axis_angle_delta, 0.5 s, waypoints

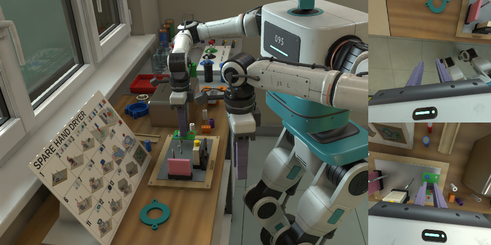R 418 -159 72, 0 -1 -100, -47 -88 1, 21. L 399 271 198, 0 0 -100, -26 -97 0, 40. Base. Camera 712 955 764, -22 -84 -50, -95 30 -8

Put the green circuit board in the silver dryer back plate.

right position: -0.7 1.2 -0.9; rotation: 0.70 -0.05 0.71 0.7; gripper: 1.2
left position: 0.0 0.0 0.0
base: 0.0 0.0 0.0
